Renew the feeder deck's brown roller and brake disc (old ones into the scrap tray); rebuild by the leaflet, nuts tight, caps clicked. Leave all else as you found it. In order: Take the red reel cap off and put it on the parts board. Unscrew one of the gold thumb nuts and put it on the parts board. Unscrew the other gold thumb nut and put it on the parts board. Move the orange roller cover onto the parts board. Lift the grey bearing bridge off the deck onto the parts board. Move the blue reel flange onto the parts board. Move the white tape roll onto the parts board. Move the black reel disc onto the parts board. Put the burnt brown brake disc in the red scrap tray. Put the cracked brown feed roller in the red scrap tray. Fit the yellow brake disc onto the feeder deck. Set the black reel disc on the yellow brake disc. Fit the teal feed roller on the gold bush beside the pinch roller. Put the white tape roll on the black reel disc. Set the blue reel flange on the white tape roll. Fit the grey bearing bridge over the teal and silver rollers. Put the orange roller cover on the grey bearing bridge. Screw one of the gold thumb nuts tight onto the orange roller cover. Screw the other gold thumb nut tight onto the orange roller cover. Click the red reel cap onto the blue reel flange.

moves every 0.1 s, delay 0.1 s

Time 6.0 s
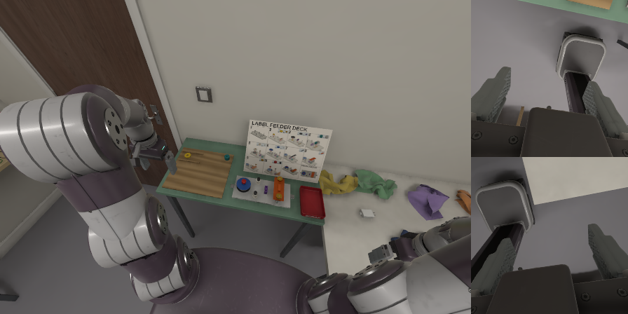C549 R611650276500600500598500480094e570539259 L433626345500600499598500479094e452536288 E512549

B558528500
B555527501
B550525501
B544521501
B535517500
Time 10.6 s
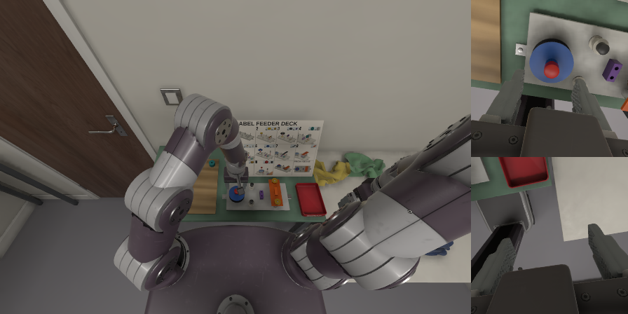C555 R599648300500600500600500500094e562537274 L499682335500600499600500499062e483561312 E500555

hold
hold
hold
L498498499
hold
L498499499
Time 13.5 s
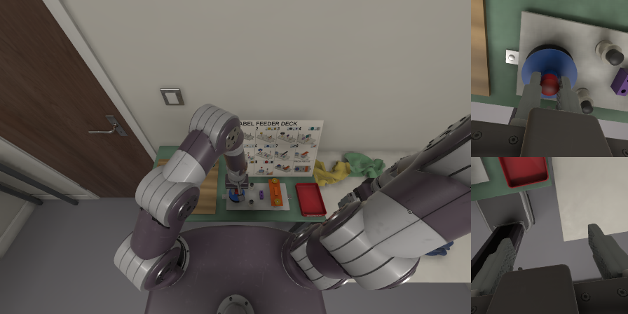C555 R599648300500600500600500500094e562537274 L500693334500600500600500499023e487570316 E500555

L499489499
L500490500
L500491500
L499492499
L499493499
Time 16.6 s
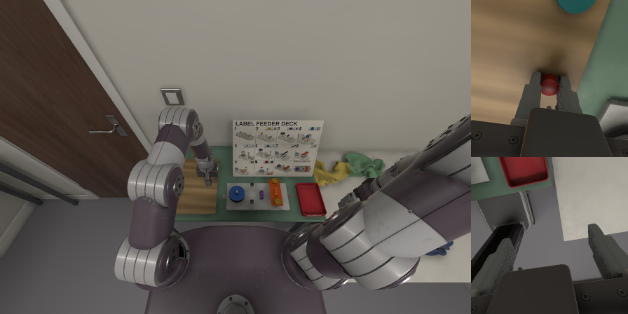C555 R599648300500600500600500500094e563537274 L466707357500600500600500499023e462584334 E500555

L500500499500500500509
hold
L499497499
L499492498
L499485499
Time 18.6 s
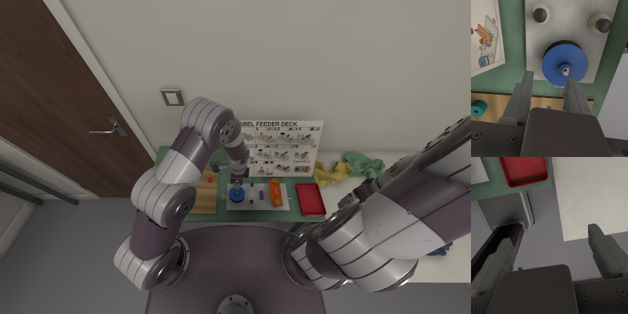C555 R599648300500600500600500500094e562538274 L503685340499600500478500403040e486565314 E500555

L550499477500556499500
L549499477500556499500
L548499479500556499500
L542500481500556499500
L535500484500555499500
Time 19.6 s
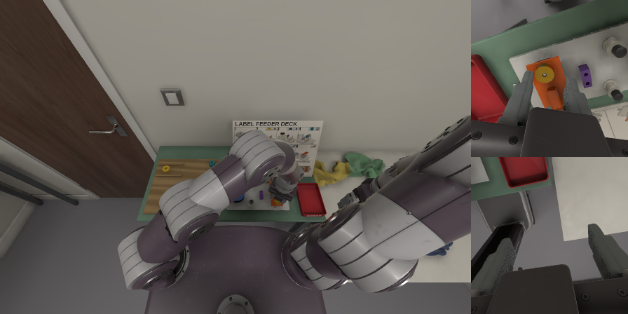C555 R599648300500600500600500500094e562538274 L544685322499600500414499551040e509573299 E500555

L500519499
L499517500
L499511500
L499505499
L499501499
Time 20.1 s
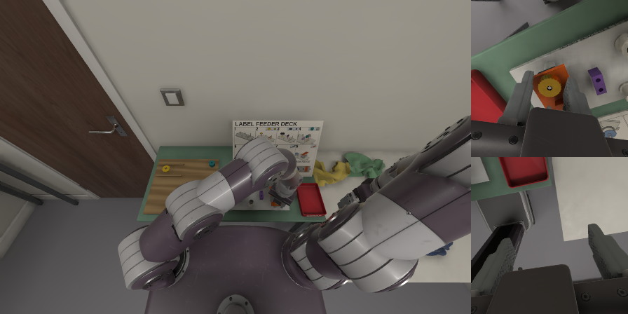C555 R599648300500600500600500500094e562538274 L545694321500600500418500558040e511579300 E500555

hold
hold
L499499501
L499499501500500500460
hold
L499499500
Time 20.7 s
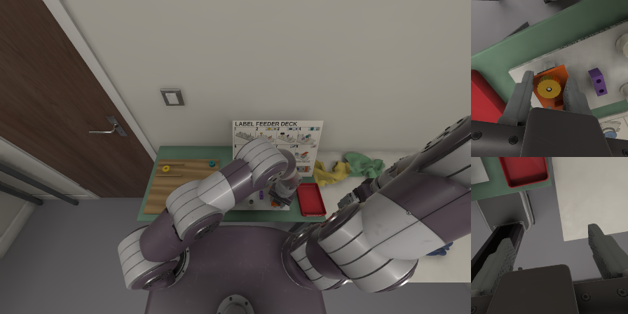C555 R599648300500600500600500500094e562538274 L545694322500600500418500558038e511579301 E500555

hold
L499499500500497500500
L499499500500483500500
L499499500500467500500
L499499499500453500500
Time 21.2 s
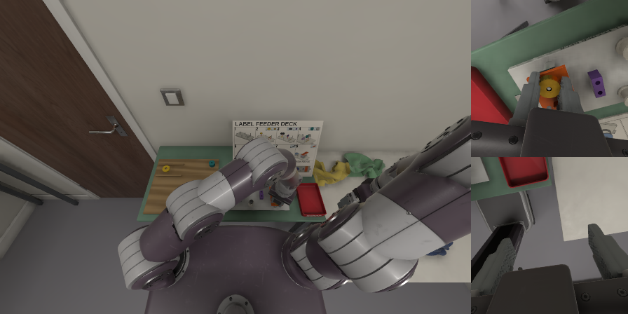C555 R599648300500600500600500500094e562538274 L545694322500600500413500549026e511580301 E500555

L499499499500444500500
L499499499500441500500
L499499499500440499500
L499499499500440499500
L499499499500440499500
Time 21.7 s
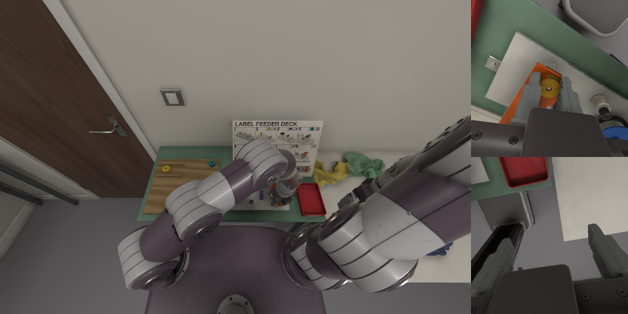C555 R599648300500600500600500500094e562538274 L545694322499600500412499453024e511580301 E500555

L499499499500441499500
L499499499500440499500
L499499499500440499500
L499499500500440499500
L499499500500440499500
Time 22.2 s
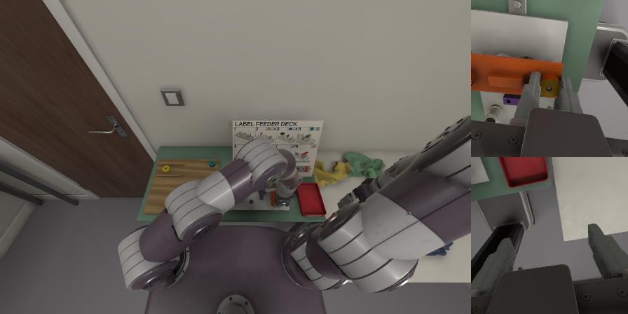C555 R599648300500600500600500500094e562538274 L545694322499600500503500400024e511580301 E500555

L499499500500440499500
L499499500500440499500
L499499500500440499500
L499499500500440499500
L499499500500440499500
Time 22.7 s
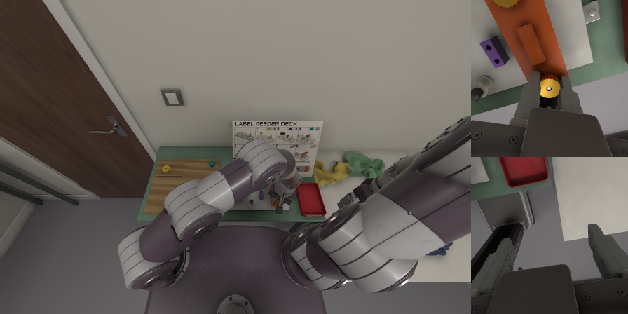C555 R599648300500600500600500500094e562538274 L545694322500600500591500458024e511580301 E500555

L499499500500440499500
L499499500500440499500
L499499500500440499500
L499499500500440499500
Re501501500 L499499500500440499500e503498501
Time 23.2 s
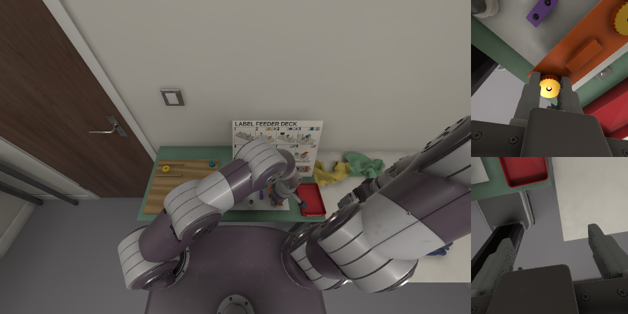C555 R599648300500600500600500500094e562538274 L545694322500600500578501563024e511580301 E500555

L499499500501441499500
L499499500501448499500
L499499500500458499500
L499499500501476500500
L499499500501492500500
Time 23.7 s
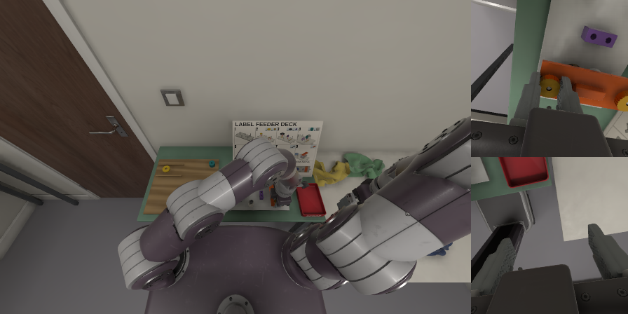C555 R599649300500600500600500500094e562538274 L545694322500600500490500600024e511580301 E500555

hold
hold
L499499500500500500510
L499499500500500500508
hold
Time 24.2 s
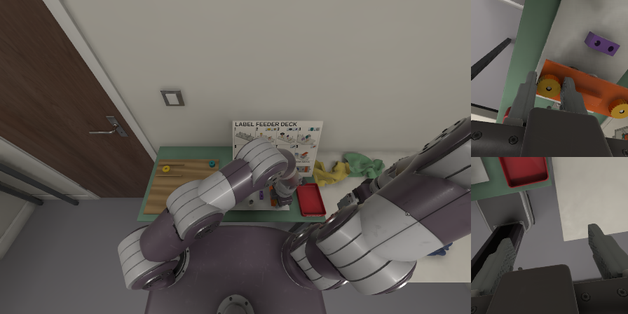C555 R599649300500600500600500500094e562538274 L545694322500600500483500599033e511580301 E500555

hold
L499499499501509500500
L499499499501525500500
L499500499500541500500
L499500499500552500500
L499499499500558500500
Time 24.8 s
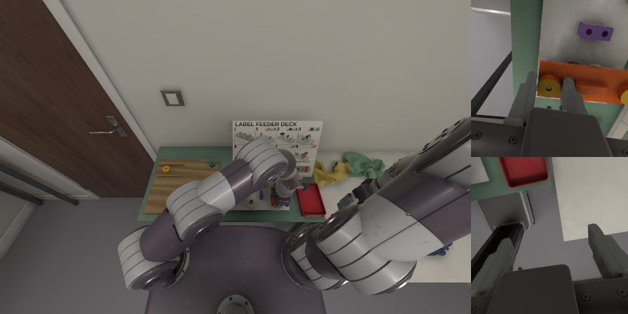C555 R599649300500600500600500500094e562538274 L545694322500600500517500599032e511580301 E500555

L499499500500560500500
L499499500500559500500
L499499499500560500500
L499499499500560500500
L499499499500560500500
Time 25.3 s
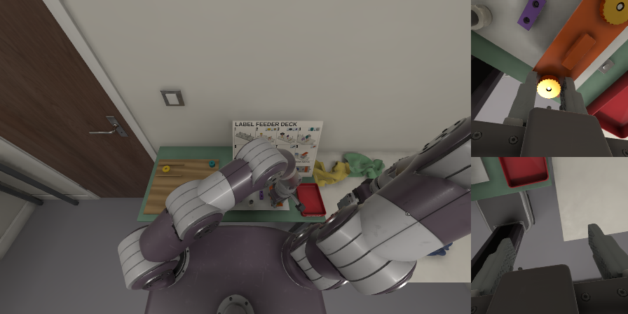C555 R599649300500600500600500500094e562538274 L545694322500600500595500531032e511580301 E500555

L499499500500559500500
L499499500501560500500
L499499499501560500500
L499499499500560500500
L499499499500560500500
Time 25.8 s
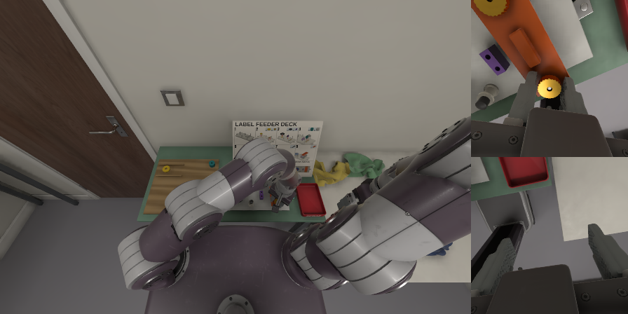C555 R599649300500600500600500500094e562538274 L545694322500600500570500428032e511580301 E500555

L499500499500560500500
L499500499501560500500
L499499499501559500500
L499499500501560500500
L499499500501560501500
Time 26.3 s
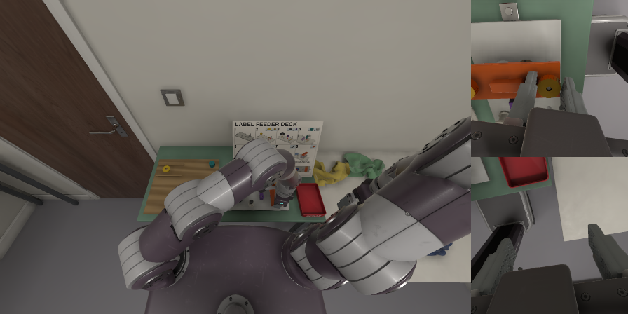C555 R599649300500600500600500500094e562538274 L545694322500600500477500403032e511580301 E500555

L499499499501560501500
L499499499500560500500
L499499500500560500500
L499499500500560500500
L499499499500556500500
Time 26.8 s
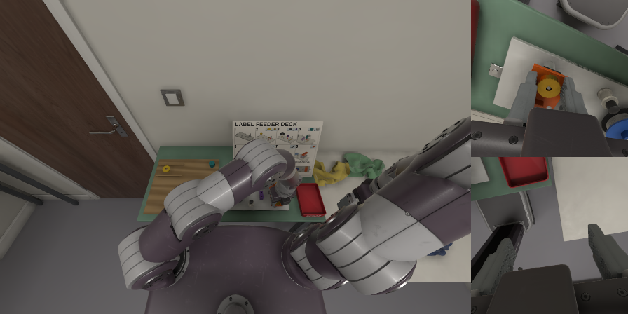C555 R599649300500600500600500500094e562538274 L545694322500600500401500489032e511580301 E500555

L499500499500548500500
L499500499500533500468
L499499499500515500500
hold
hold
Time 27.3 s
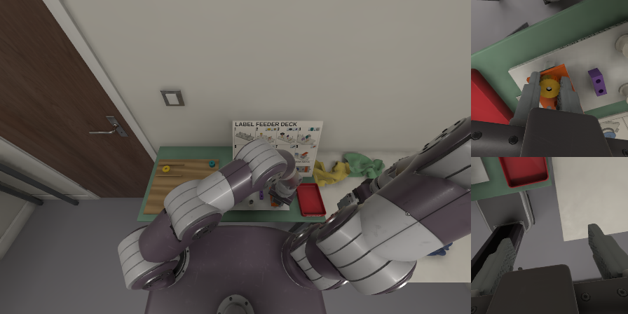C555 R599649300500600500600500500094e562538274 L545694322499600500418500557025e511580301 E500555

L499499499500491500500
L499499499500475500500
L499499499500459500500
L499499499500448500500
L499499499500442500500
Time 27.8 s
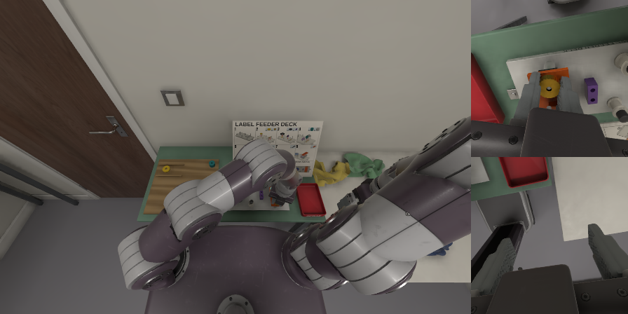C555 R599649300500600500600500500094e562538274 L545694322499600500407500536025e511580300 E500555

L499499499500441500500
L499499499500440499500
L499499499500440499500
L499499499500440500500
L499499499500440500500
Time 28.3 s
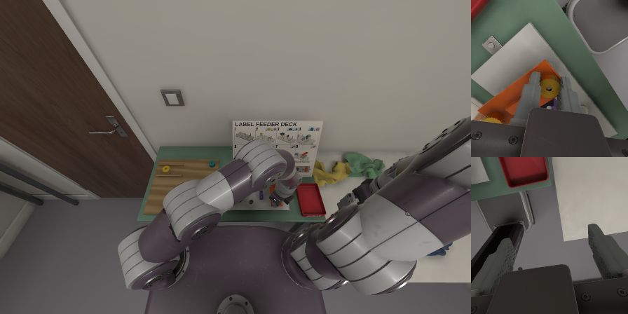C555 R599649300500600500600500500094e562538274 L545694322500600500432500427025e511580300 E500555

L499499499500440500500
L499499499500440499500
L499499499500440499500
L499499500500440500500
L499499500500440500500
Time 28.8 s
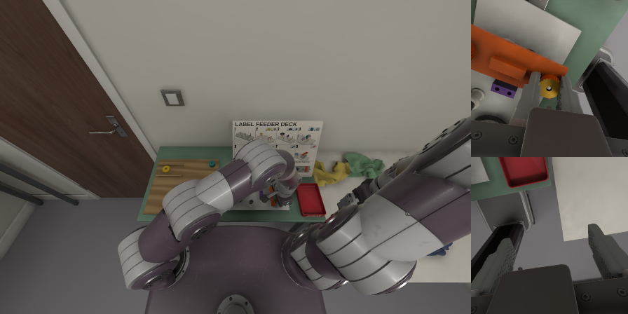C555 R599649300500600500600500500094e562538274 L545694322500600500535500406024e511580300 E500555

L499499500500441499500
L499499500500440499500
L499499500500440499500
L499499500500440499500
L499499500500441499500
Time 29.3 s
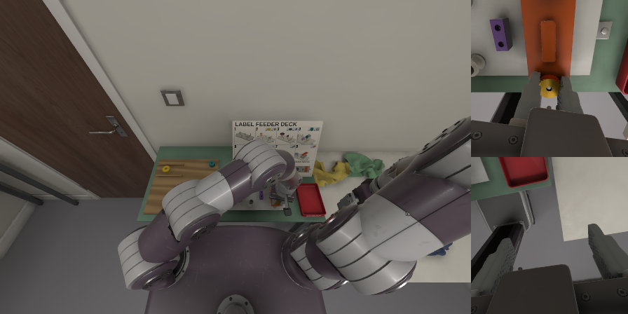C555 R599649300500600500600500500094e562538274 L545694322499600500598501480024e511581300 E500555

L499499500500440499500
L499499500500439499500
L499499500500440499500
L499499500500440499500
L499499500501444499500
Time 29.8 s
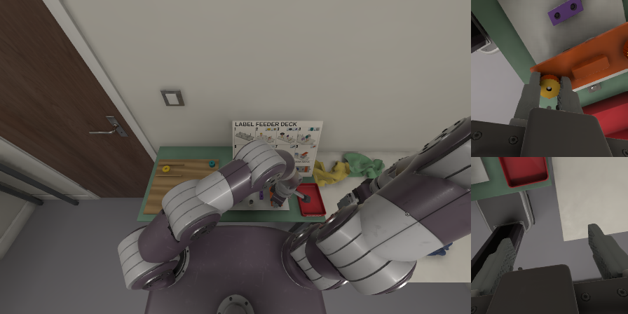C555 R599649300500600500600500500094e562538274 L545694322499600500553501585024e510581300 E500555

L499499500501452499500
L499499500500467499500
L499499500500484500500
hold
hold
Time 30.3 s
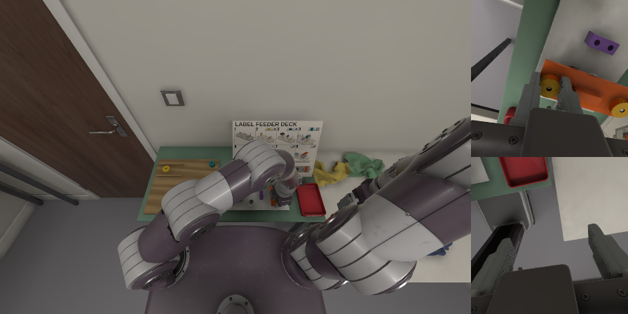C555 R599649300500600500600500500094e562538274 L545694322500600500484500599024e510581300 E500555

L499499500500501500510
L499499500500501500508
hold
hold
L499499499500503500500
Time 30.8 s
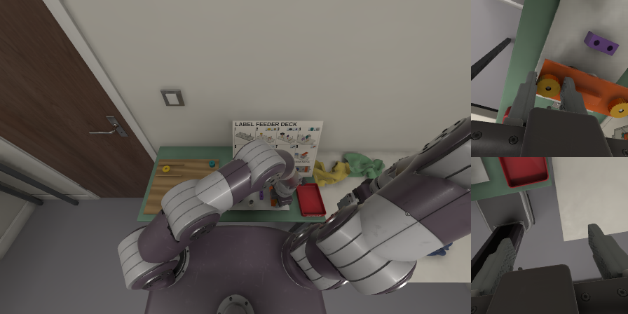C555 R599649300500600500600500500094e562538274 L545694322500600500483500599032e510581300 E500555

L499499499501516500500
L499499499501533500500
L499499499500547500500
L499499499500556500500
L499499499500559500500
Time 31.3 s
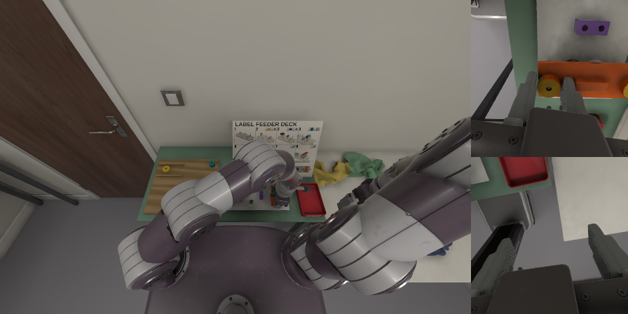C555 R599649300500600500600500500094e562538274 L545694322500600500527500596032e510580300 E500555

L499499499500559500500
L499499500500560500500
L499500500500560500500
L499500499501560500500
L499499499501559500500
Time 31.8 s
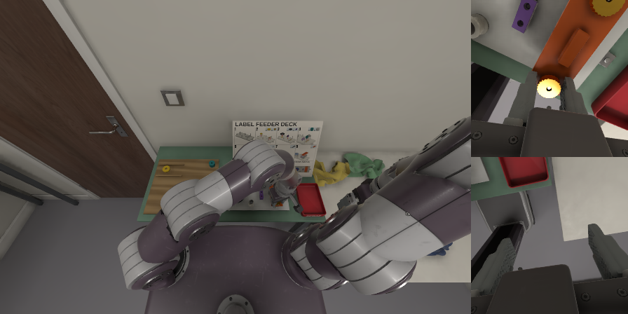C555 R599649300500600500600500500094e562538274 L545694322500600500598500519032e510581300 E500555

L499499499500560500500
L499499500500560501500
L499499500500560501500
L499499499500559500500
L499499499500560500500
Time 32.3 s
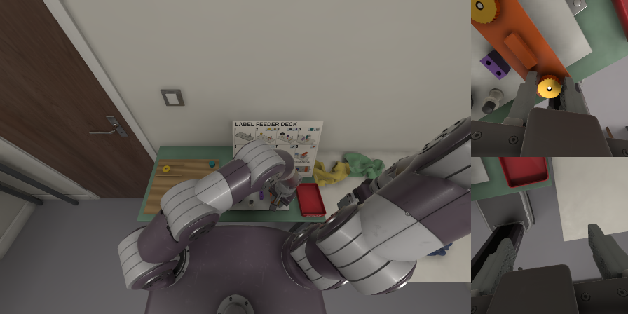C555 R599649300500600500600500500094e562538274 L545694322500600500561500421032e510581300 E500555

L499499499501560500500
L499500499501560500500
L499500499500560500500
L499499500500560500500
L499499500500560500500
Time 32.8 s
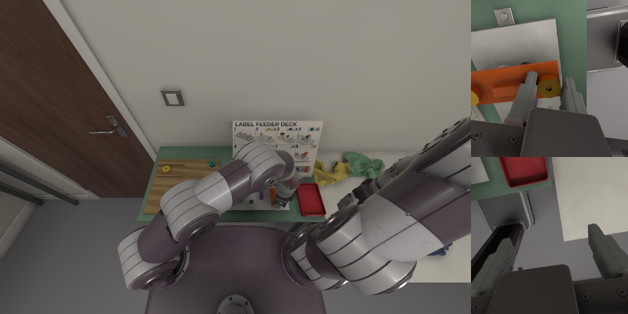C555 R599649300500600500600500500094e562538274 L545694322500600500456500410032e510581300 E500555

L499499499501560500500
L499499499501560500500
L499499499500560500500
L499500500500559500500
L499500500500552500500
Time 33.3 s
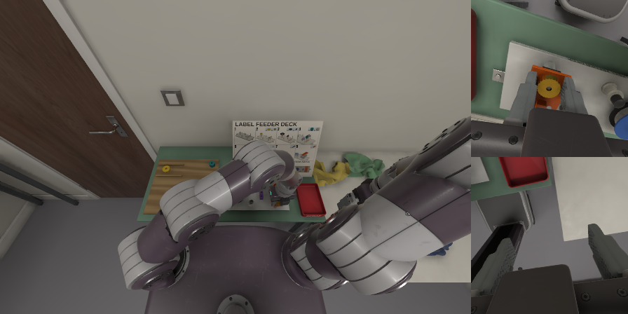C555 R599649300500600500600500500094e562538274 L545694322500600500401500489032e510581300 E500555

L499499500501542500468
L499499499501524500500
L499499499500508500500
hold
L499499499500497500500
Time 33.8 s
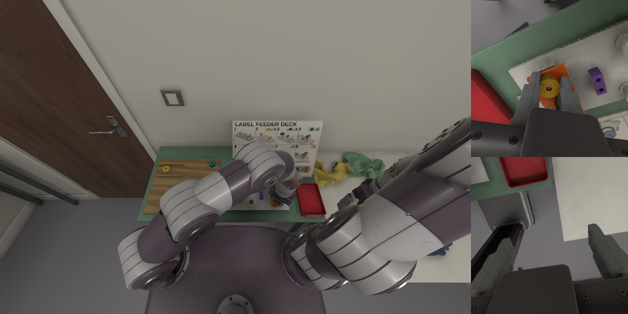C555 R599649300500600500600500500094e562538274 L545694322500600500418499558025e510581300 E500555

L499499499500483500500
L499499499500467500500
L499499499500453499500
L499499499500444499500
L499499499500441499500
